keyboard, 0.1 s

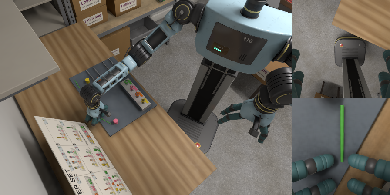R -211 964 472, 0 100 0, -48 0 -88, 15, tips 19 -16 109, 19 15 109, -19 16 109, -19 -15 109. L 333 594 270, 0 100 0, -88 0 48, 112, tips 19 66 131, 19 -66 131, -19 -66 131, -19 66 131. Base. Camera 965, 3 85 53, 100 -4 0

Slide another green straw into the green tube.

-
